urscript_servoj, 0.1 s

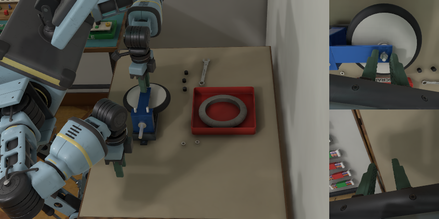R joints 138 79 -91 133 -76 99 -123, 359 -339 168, 0 0 -100, 1 100 0, 30. L joints 128 29 -88 125 -83 91 -97, 375 79 128, 0 0 -100, 23 97 0, 22. Torso joints 342. Base. Camera 679 -1379 1322, -12 74 -66, 99 9 -9
servoj([2.4154, 1.3761, -1.5814, 2.3299, -1.3343, 1.7332, -2.1549]) # right
rq_move(186) # right
servoj([2.2320, 0.5055, -1.5391, 2.1850, -1.4466, 1.5859, -1.6926]) # left
rq_move(205) # left
set_torso([0.342])
set_base([0.000, 0.000, 0.0000])

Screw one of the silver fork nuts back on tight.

servoj([2.2499, 0.5080, -1.5582, 2.1842, -1.4365, 1.5660, -1.1984]) # left
set_base([0.000, 0.000, 0.0002])
